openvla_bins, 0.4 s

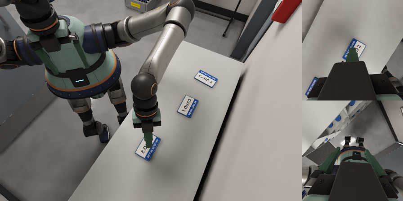R -241 -101 502, 0 49 87, -96 23 -14, 80. L -7 146 565, 5 80 60, -100 9 -4, 0. Camera 607, 0 -49 -87

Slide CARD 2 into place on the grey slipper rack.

128 128 128 128 128 128 255 129 132 128 128 128 128 5
